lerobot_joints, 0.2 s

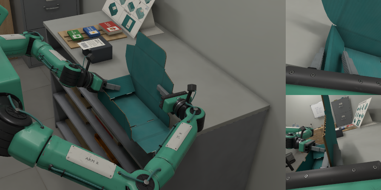R joints 59 39 -60 77 -24 60 -81, 673 -105 920, -2 100 4, 99 3 -10, 3. L joints 62 39 -82 129 4 -86 93, 582 106 834, 89 -7 -44, 1 -99 17, 43. Torso joints 489. Base. Camera -73 -1155 1777, 44 69 -57, 86 -51 5
{"right_j1.pos": 59.5, "right_j2.pos": 39.0, "right_j3.pos": -59.6, "right_j4.pos": 77.5, "right_j5.pos": -24.2, "right_j6.pos": 60.1, "right_j7.pos": -81.0, "right_grip.pos": 2, "left_j1.pos": 62.1, "left_j2.pos": 39.1, "left_j3.pos": -82.1, "left_j4.pos": 128.5, "left_j5.pos": 3.9, "left_j6.pos": -85.8, "left_j7.pos": 92.7, "left_grip.pos": 39, "t1.pos": 489.0, "forward.pos": 0.0, "left.pos": 0.0, "turn_left.pos": 0.0}

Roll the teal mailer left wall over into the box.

{"right_j1.pos": 58.9, "right_j2.pos": 38.6, "right_j3.pos": -60.3, "right_j4.pos": 76.4, "right_j5.pos": -24.4, "right_j6.pos": 61.0, "right_j7.pos": -81.1, "right_grip.pos": 0, "left_j1.pos": 64.4, "left_j2.pos": 39.0, "left_j3.pos": -80.8, "left_j4.pos": 127.4, "left_j5.pos": 15.7, "left_j6.pos": -87.4, "left_j7.pos": 86.7, "left_grip.pos": 25, "t1.pos": 487.7, "forward.pos": 0.0, "left.pos": -0.1, "turn_left.pos": 0.0}
